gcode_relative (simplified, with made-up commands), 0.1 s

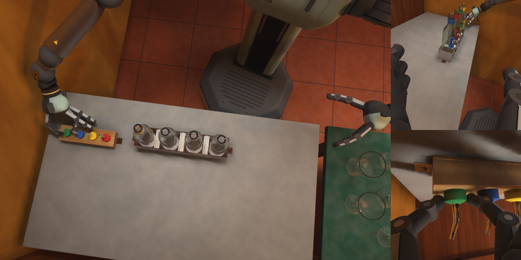R 712 -554 52, 64 43 -64, -55 83 0, 28, tips 0 -24 145, 23 103 129, 0 21 147, -23 100 131. L 343 286 255, 47 -85 -22, -86 -50 9, 126, tips 0 76 145, 23 -74 147, 0 -74 147, -23 -74 147. Base. Camera 718 -20 1169, -18 -8 -98, -41 91 0

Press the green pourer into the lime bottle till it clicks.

T1 G91 G1 X0.0 Y0.0 Z0.0 A0.0 B0.0 C0.0 S12.8
T1 M100 (thumb) 0.0 3.5 -1.4
T1 M100 (index) 0.0 -1.6 0.8
T1 M100 (middle) 0.0 -6.2 -2.8
